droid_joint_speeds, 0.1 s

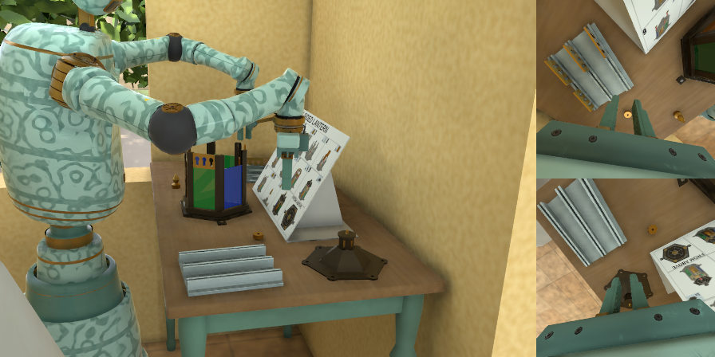R joints 80 56 -62 93 125 -127 -88, 519 -357 963, 0 0 -100, 26 97 0, 17. L joints 109 42 -109 93 124 -92 15, 534 239 937, 0 0 -100, -87 -49 0, 24. Torso joints 293. Base. Camera 206 -1505 1336, 22 93 -29, 97 -22 2

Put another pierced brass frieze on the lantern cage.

[0.00, 0.00, 0.00, 0.00, 0.00, 0.00, 0.00, 0.85, -0.26, 0.07, -0.08, -0.66, -0.08, 0.23, 0.33, 0.78, 0.000, 0.000, 0.000, 0.00]
